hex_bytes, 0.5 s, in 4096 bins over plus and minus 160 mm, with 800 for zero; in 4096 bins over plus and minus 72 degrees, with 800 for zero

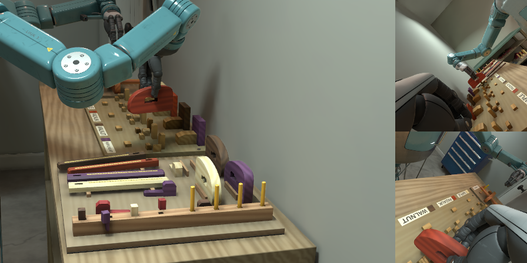R -98 302 1354, 0 100 0, -49 0 87, 13, tips 15 32 124, 24 60 125, 7 60 125. L -249 260 1823, 20 85 -50, -31 53 79, 0, tips 15 -43 122, 21 -52 124, 4 -54 124. Base. Camera 424, 1 28 96, 100 -4 0

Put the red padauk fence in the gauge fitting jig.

71CCB88008058013D0FFF800800800800800800800800800800800800806802802F227F68778308047A681E8007DC811800800800
